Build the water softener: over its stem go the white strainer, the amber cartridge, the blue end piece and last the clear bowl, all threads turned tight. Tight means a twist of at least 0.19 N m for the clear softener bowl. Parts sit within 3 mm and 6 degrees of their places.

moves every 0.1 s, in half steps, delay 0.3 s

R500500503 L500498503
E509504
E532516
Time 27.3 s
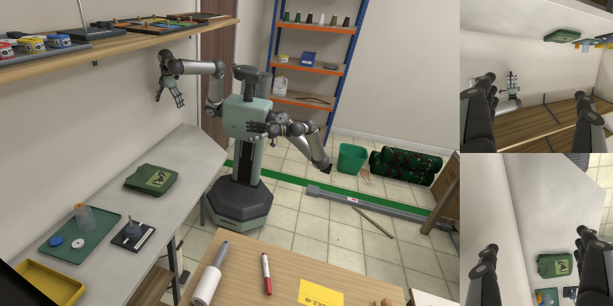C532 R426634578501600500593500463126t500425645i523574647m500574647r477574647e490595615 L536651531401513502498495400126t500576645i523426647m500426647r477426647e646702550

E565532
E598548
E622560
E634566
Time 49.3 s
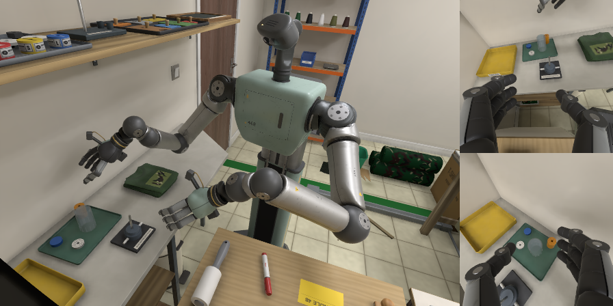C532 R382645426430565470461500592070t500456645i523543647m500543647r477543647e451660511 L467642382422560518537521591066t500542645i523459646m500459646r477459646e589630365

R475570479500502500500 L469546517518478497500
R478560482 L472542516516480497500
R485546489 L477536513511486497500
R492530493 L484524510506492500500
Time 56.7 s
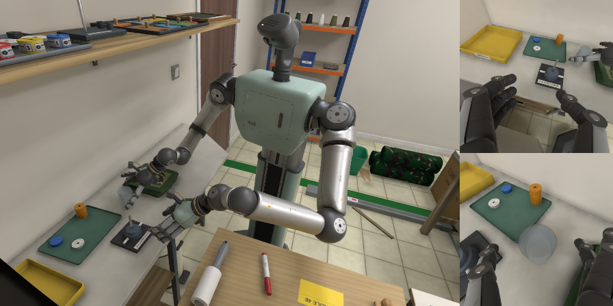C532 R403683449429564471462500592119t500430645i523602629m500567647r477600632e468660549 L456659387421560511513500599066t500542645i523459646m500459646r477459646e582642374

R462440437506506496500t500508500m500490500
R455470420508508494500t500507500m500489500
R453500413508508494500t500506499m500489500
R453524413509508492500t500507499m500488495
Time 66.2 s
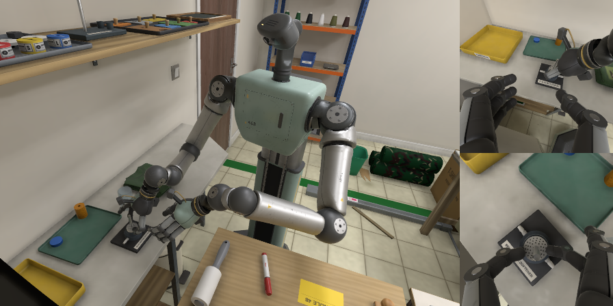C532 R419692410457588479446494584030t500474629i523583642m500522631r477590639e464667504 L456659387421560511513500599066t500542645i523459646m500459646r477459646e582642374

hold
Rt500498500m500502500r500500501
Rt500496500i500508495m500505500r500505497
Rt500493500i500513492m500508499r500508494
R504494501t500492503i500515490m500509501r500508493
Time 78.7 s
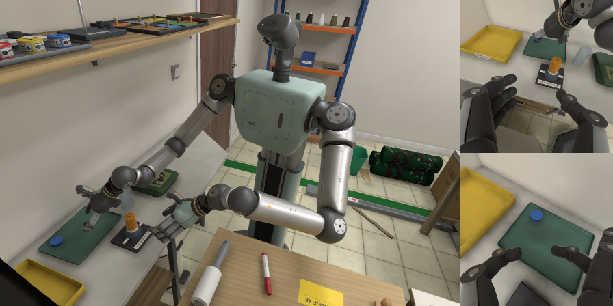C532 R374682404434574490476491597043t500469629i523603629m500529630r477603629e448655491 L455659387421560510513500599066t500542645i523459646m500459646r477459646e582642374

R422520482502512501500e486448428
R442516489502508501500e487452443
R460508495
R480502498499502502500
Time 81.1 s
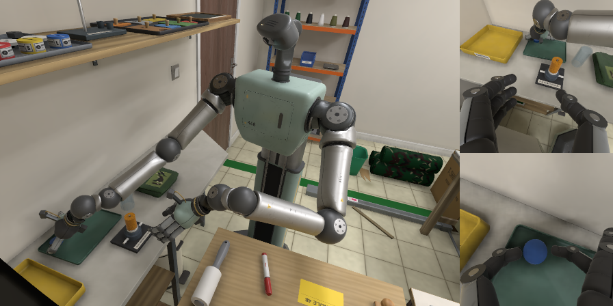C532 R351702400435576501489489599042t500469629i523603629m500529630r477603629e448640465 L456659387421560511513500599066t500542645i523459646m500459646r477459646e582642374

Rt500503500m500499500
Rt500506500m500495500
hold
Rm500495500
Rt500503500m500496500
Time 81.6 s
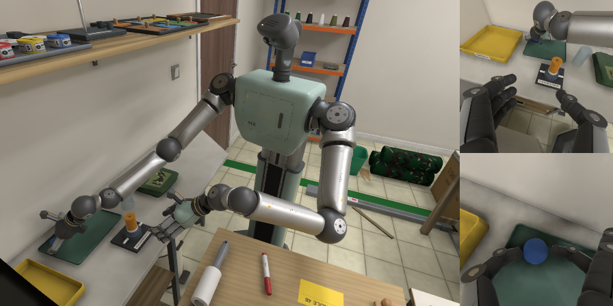C532 R351702400435576500488490599037t500472629i523603629m500527630r477603629e448641466 L456659387421560511513500599066t500542645i523459646m500459646r477459646e582642374

Rt500499500m500498500
Rt500501499i500498502m500494498r500497502
Rt500504498i500494505m500490496r500494505
Ri500493506r500494505
Rt500507498i500493505m500489496r500494505
Ri500494505r500494505
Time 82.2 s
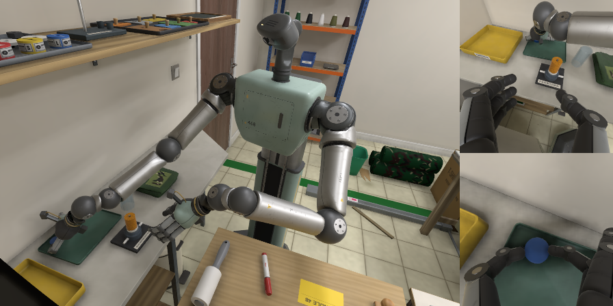C532 R351702400435576501489489599033t500474629i523602630m500524631r477601631e448640465 L456659387421560511513500599066t500542645i523459646m500459646r477459646e582642374

R504492501i500493505r500493505
R506486502t500504498i500493504m500492496r500493505
R516474503500498500500i500495504m500493497r500494504
R532460506500494500500t500503499i500496502m500495498r500496503
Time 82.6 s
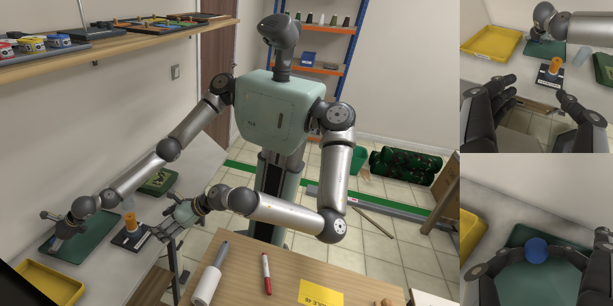C532 R351702400435576501489489599032t500474629i523593637m500524631r477595636e448641465 L456659387421560511513500599066t500542645i523459646m500459646r477459646e582642374

R553450511500488500500i500497502r500498501
R570442517500480500500t500504498i500499501m500493497r500500499
R585442518500474500500i500497501m500492497r500502499
R592442520500468500500t500505498i500499500m500491496r500504497
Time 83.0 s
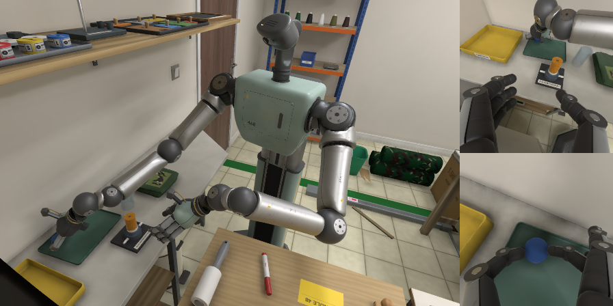C532 R356696400435576498485489598032t500474629i523587641m500524631r477588641e449648474 L455659387421560511513500599066t500542645i523459646m500459646r477459646e582642374

R594444521500466500500t500506498m500490496r500504497
R596444521500464500500t500507497i500497501m500489495
R596448521500464500500i500495502
R596450521500466500500i500495502m500488495
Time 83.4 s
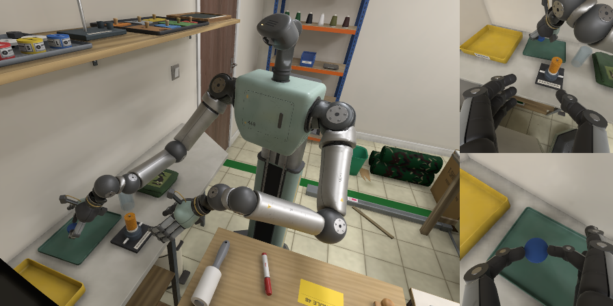C532 R375684404437576485465489593032t500474629i523584642m500524631r477586642e453659492 L456659387421560511513500599066t500542645i523459646m500459646r477459646e582642374

R596454521500470500500i500496502
R590460519500476500500
R573478516501482498500
R549498510501490498500
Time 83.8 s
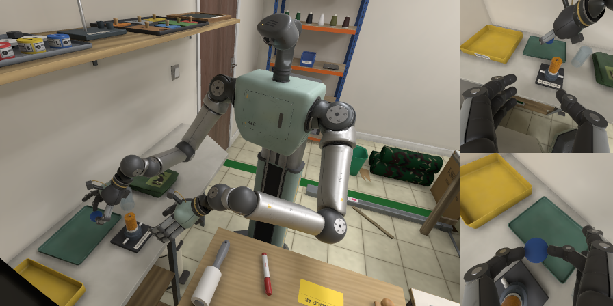C532 R396672408443576469442489581032t500474629i523580644m500524631r477584643e462666503 L456659387421560511513500599066t500542645i523459646m500459646r477459646e582642374

R526504504m500490496
R510502501t500505498i500499500m500493497
Rt500504499i500502499m500494498r500506496
Ri500504498r500507496
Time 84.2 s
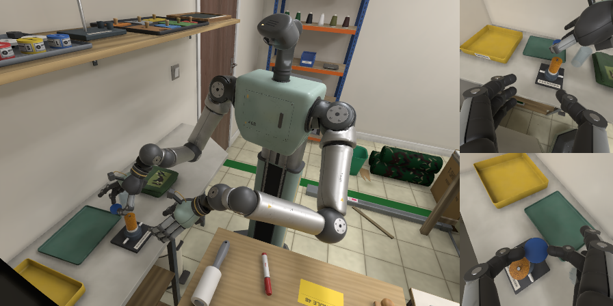C532 R410669411447576463433490573032t500474629i523578645m500524631r477584643e465668508 L456659387421560511513500599066t500542645i523459646m500459646r477459646e582642374

Ri500505498r500507495
R515500499t500504498i500504498r500506496
R531502496
R539504496497500501500i500502499r500499500
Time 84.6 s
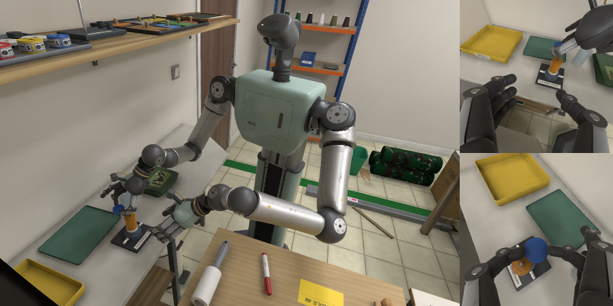C532 R410670411447576463433490574032t500474630i523580644m500524631r477587641e465668508 L455659387421560511513500599066t500542645i523459646m500459646r477459646e582642374

R539504496r500499500
R528508499
R513512500r500497502
R506512500r500495503
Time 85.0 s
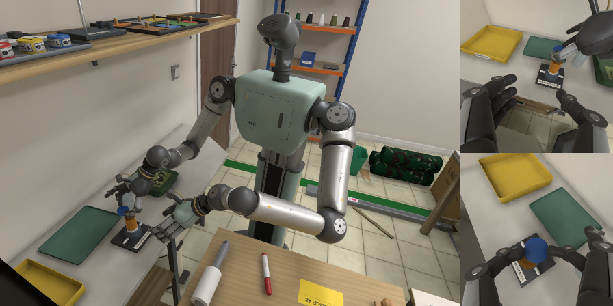C532 R416671410447576462433490574032t500474629i523583642m500524631r477590639e461666512 L456659387421560511513500599066t500542645i523459646m500459646r477459646e582642374

R504510499
R502512501
R501512503
R501508503
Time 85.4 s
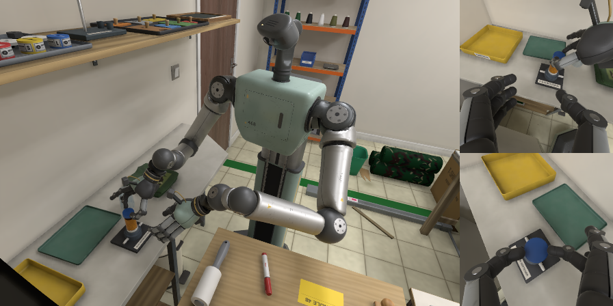C532 R419673410447576462433490574032t500474629i523584642m500524631r477587641e461666513 L456659387421560511513500599066t500542645i523459646m500459646r477459646e582642374

Rr500499500
Ri500499500m500493497r500498501
Rt500505498i500497501m500492496r500497502
Ri500497502m500492497r500496502
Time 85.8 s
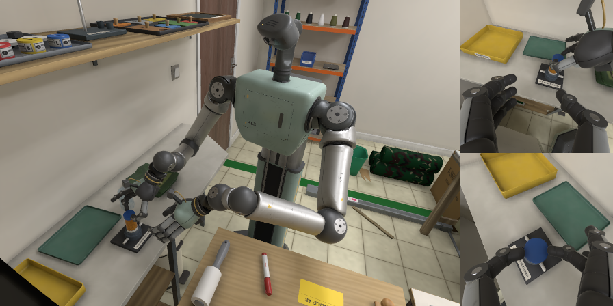C532 R419675410447576462433490574032t500474629i523584642m500524631r477585642e462666514 L456659387421560511513500599066t500542645i523459646m500459646r477459646e582642374

Rt500501503i500497502m500496501r500496502
Rt500488513i500496502m500511512r500495502
Rt500468518i500494502m500533517r500495502
Rt500458514i500494502m500547512r500495502
Rt500465506m500534505r500496502
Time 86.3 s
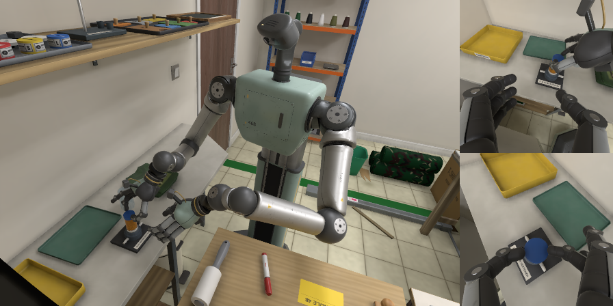C532 R419675410447576462433490574032t500474630i523581644m500524632r477580644e462666514 L456659387421560511513500599066t500542645i523459646m500459646r477459646e582642374

Ri500498501m500517499
Rt500489498m500508499
Rt500494498m500504499
Rm500503499
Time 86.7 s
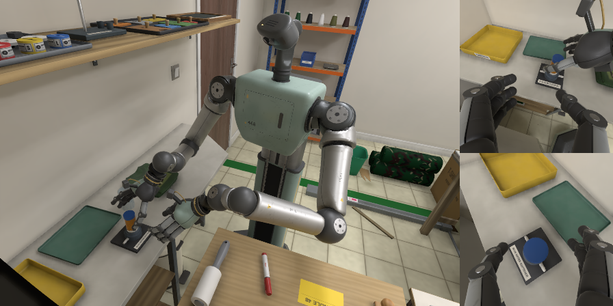C532 R419676410447576462433490574118t500433647i523575646m500569648r477575646e461666514 L455659387421560511513500599066t500542645i523459646m500459646r477459646e582642374

R502494501 L502500501
R502490501e509496499 Le502494501
R502484501e509488499 Le503488503
R504478501e505480497 Le504486506
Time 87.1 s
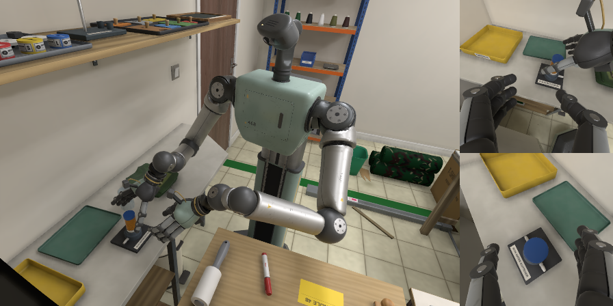C532 R419676410447576462433490574126t500425646i523574646m500574647r477574647e461666514 L456659387421560511513500599066t500542645i523459646m500459646r477459646e582642374

R504474501e503476497 Le506486508
R502468501e501472496 L501500503e508482509
R502464501e501466496 Le508480509
R502462501e501464498 Le509478511
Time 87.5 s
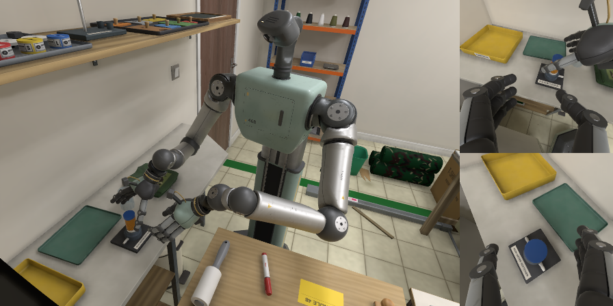C532 R419672410447576462433490574126t500425645i523574646m500574647r477574647e462662514 L456659387421560511513500599066t500542645i523459646m500459646r477459646e583639375

R501460503e501462498 Le509476511
R501458503e501460496 Le509474511
R504456501e501460496 Le507474511
R502456501e501460496 Le506474513
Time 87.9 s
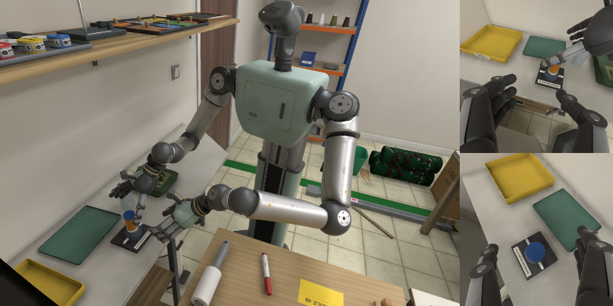C532 R419664410447576462433490574126t500425645i523574646m500574647r477574647e462654514 L455659387421560511513500599066t500542645i523459646m500459646r477459646e585634377

R502458501e501460498 Le506472513
R502462501e501462498 Le505472510
R502466501e501466498 L503498503e503476509
R502470501e501472496 Le501478509
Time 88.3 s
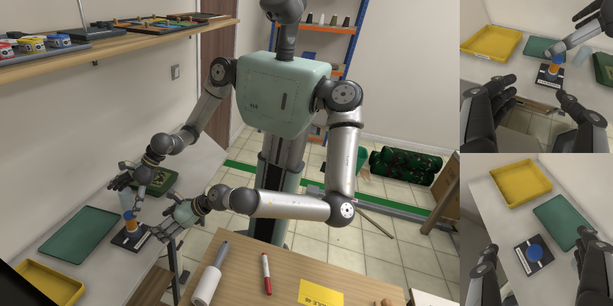C532 R419655410447576462433490574126t500425645i523574646m500574647r477574647e462645514 L455659387421560511513500599066t500542645i523459646m500459646r477459646e587628380

R502474501e501476496 L502496501e500482506
R501480503e501482496 Le501486504
R504486501e501490498
R504492501e501496496
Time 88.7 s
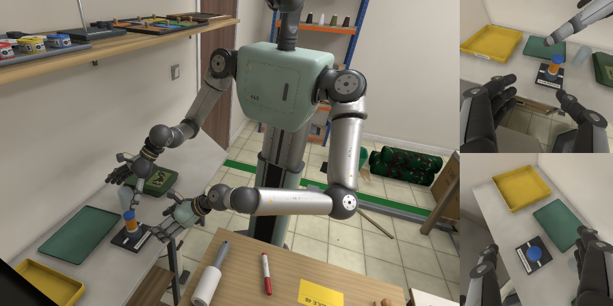C532 R419648410447576462433490574126t500425645i523574646m500574647r477574647e462638514 L456659387421560510513500599066t500542645i523459646m500459646r477459646e588623382

Re501498496
hold
hold
R496506518497502501500i500499500m500499500r500499500
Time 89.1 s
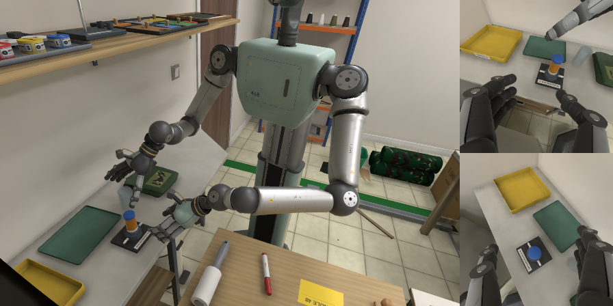C532 R419646410447576462433490574126t500425645i523574646m500574647r477574647e462637514 L456659387421560510513500599066t500542645i523459646m500459646r477459646e588622382

R488518536497506501500t500504500i500495500m500496500r500496500
R480530554496510501500t500507500i500492500m500493500r500492500
R475538568494516500500t500510500i500490500m500491500r500490500
R473542575493520502500t500510500i500490500m500490500r500490500
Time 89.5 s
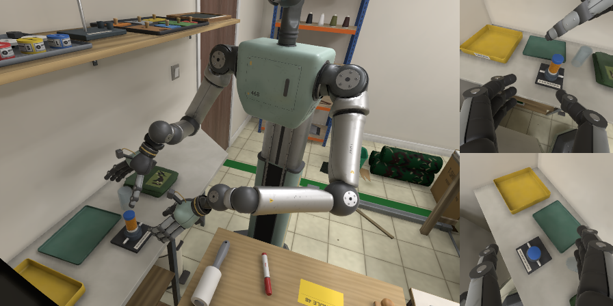C532 R418647412446575462434491574126t500425645i523573647m500573647r477573647e463637518 L455659386421560511513500599066t500542645i523459646m500459646r477459646e588622382

R472544577493522502500t500509499i500490499m500489499r500490499
R472546579491524501500t500507499i500490499m500489499r500490499
R472546577491524501500t500506499i500489500m500489500r500490499
R474544573493520502500t500506499i500489500m500490500r500490500
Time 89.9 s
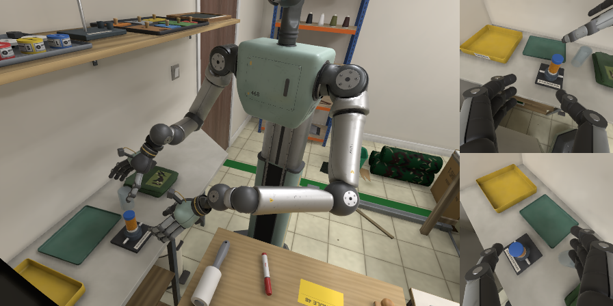C532 R412656427441573465444494582108t500436646i523561647m500561647r477561647e467636533 L456659387421560510513500599066t500542645i523459646m500459646r477459646e588622382

R476538566496516501500t500507499i500494500m500494500r500494500
R483528551497510501500t500508500i500494500m500495500r500494500
R489518534497506501500t500509500m500495500r500495500
R494508517t500501500i500499500m500499500r500499500
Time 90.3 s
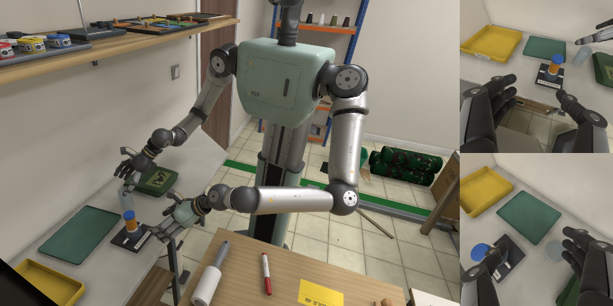C532 R405666443436571471458499591087t500443645i523548646m500548647r477549646e476635543 L455659387421560510513500599066t500542645i523459646m500459646r477459646e588622382

Rt500502500i500496500m500496500r500497500
R502498501t500499500i500499500m500498500r500498500
Rt500504500
R502500501t500503500i500499500
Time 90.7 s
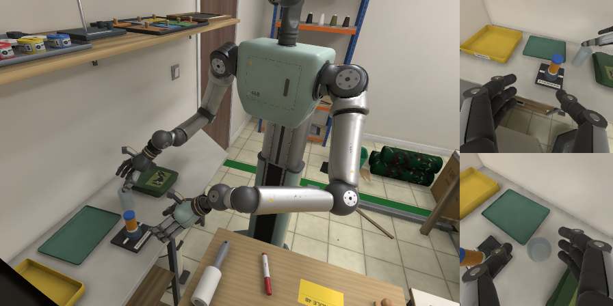C532 R403670449435570472461501592077t500449645i523544646m500545646r477545646e480636545 L455659387421560510513500599066t500542645i523459646m500459646r477459646e588622382

R502514501t500511500i500495500m500495500r500495500
R499530502t500502500i500500501m500500501r500500501
R499542504502502501500t500502500i500500501m500500501r500500501
R501548503i500502500m500502500r500502500
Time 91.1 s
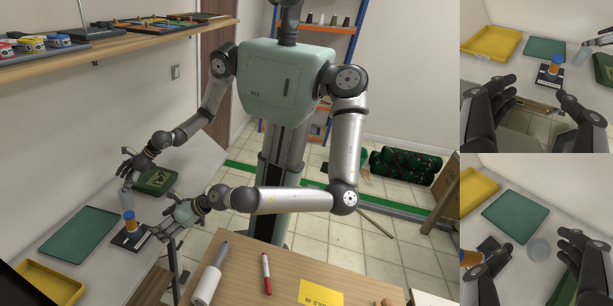C532 R402671449435570472461501592071t500453645i523542646m500542646r477542646e481636545 L455659387421560510513500599066t500542645i523459646m500459646r477459646e588622382

R502548501
R502546501
R502534501
R504522501
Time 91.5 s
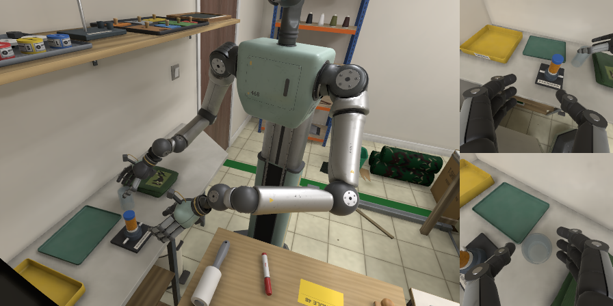C532 R402682449434571473462500593070t500455645i523542647m500542647r477542647e482637544 L455659387421560510513500599066t500542645i523459646m500459646r477459646e588622382

R504510501e496500499
hold
hold
R502498501
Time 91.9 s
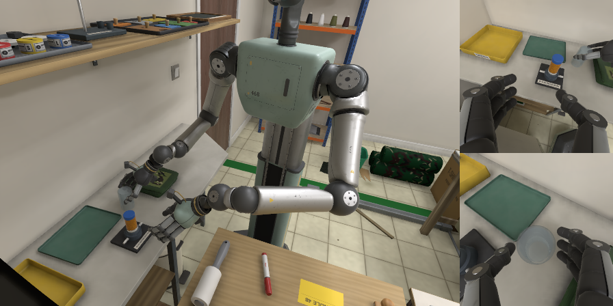C532 R402688449434570473462500593070t500455645i523542647m500543647r477543647e483638543 L455659387421560510513500599066t500542645i523459646m500459646r477459646e588622382

hold
hold
hold
R503498499
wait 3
Rt500504500i500496500m500497500r500497500
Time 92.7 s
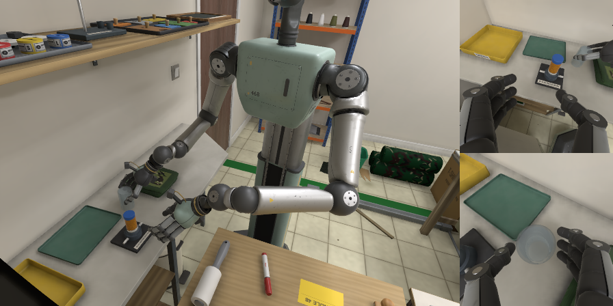C532 R402688449434570473462500593070t500455645i523542647m500543647r477543647e483638543 L455659387421560510513500599066t500542645i523459646m500459646r477459646e588622382

Rt500507500i500493500m500493500r500493500
Rt500510500i500490500m500490500r500490500
Rt500510500i500495500m500495500r500494500
Rt500505500i500495500m500495500r500495500
Rt500501500i500499500m500499500r500499500
Rt500509498i500495499m500494499r500495499
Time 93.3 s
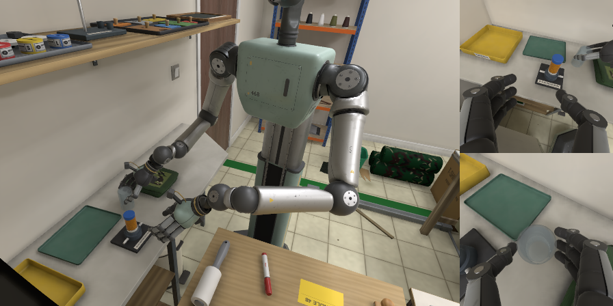C532 R402688449434571473462500593056t500462645i523535647m500536647r477536647e483638543 L455659387421560510513500599066t500542645i523459646m500459646r477459646e588622382

Rt500519495i500491498m500489498r500491498
Rt500526492i500487497m500485497r500487497
Rm500484497
Rt500525492i500487497m500481496r500486497
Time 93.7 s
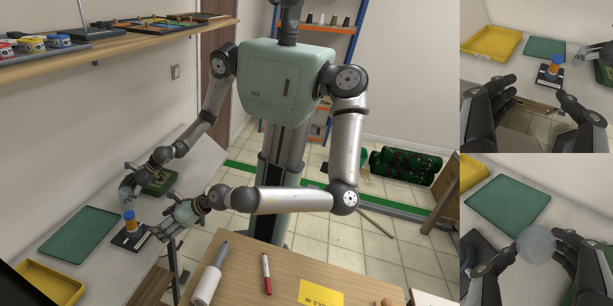C532 R402688449434571473462500593051t500466644i523531646m500535647r477531646e483638543 L455659387421560510513500599066t500542645i523459646m500459646r477459646e588622382

Rt500523494i500488498r500487498
R502494501m500482496
R502488501t500522494i500489498r500488498
R504472495500498500500t500521495i500490499m500483497r500489498
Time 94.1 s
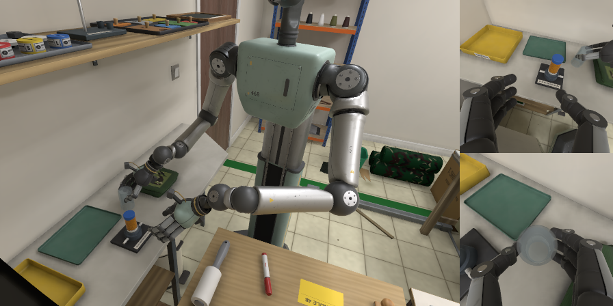C532 R402688449434571473462500593050t500467644i523530646m500535647r477531646e483638543 L455659387421560510513500599066t500542645i523459646m500459646r477459646e588622382

R508454488500496500500t500520495i500491498m500484497r500490498
R517436474500492500500t500519495i500492498m500485497r500491498e482498496
R526426458500488500500e476498490
R532422447500484500500t500518496i500493499m500486498e477502480
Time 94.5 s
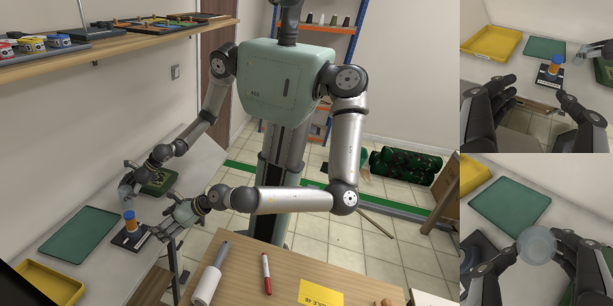C532 R403682448435571472461500592050t500467644i523529646m500534647r477530646e483638543 L455659387421560510513500599066t500542645i523459646m500459646r477459646e588622382

R534422442500480500500e482506471
R535426438500478500500e491510463
R538426437500478500500r500492498e499516453
R540428435500480500500
